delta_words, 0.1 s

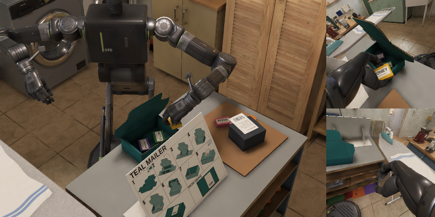R -497 1206 1459, 46 88 8, 17 0 -99, 30, tips 15 24 124, 23 70 126, 6 69 125, -10 40 66, -21 39 59. L 27 1307 1416, -10 97 23, 92 0 39, 41, tips 15 -17 125, 23 -73 125, 6 -73 125, -10 -43 56, -22 -42 51. Base. Camera 2279, -1 66 75, 100 1 0

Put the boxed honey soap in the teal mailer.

R right 0 tipaway 0 close 1t500500500i500499500m500500500l500500500 L left 48 down 3 near 31 cw 6 close 15t501482497i499509499m500509498r500500501l500500500 B500500500
